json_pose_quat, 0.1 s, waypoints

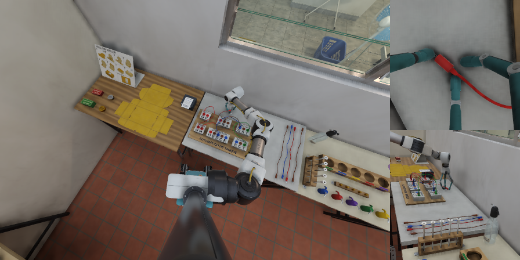R 696 -283 12, 2 -3 -100, -47 88 -4, 35, tips 0 -40 200, 14 8 199, -13 9 200. Base. Camera 36 -4 1156, 36 3 -93, 8 -100 0
{"arm": {"position": [0.696, -0.283, 0.012], "rotation": [0.007, -0.244, 0.970, -0.019], "gripper": 0.035, "thumb": [0.000, -0.040, 0.200], "index": [0.014, 0.008, 0.199], "middle": [-0.013, 0.009, 0.200]}, "base": [0.000, 0.000, 0.000]}

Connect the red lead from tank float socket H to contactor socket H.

{"arm": {"position": [0.698, -0.282, 0.012], "rotation": [0.006, -0.218, 0.976, -0.019], "gripper": 0.034, "thumb": [0.000, -0.039, 0.200], "index": [0.014, 0.006, 0.199], "middle": [-0.013, 0.008, 0.200]}}
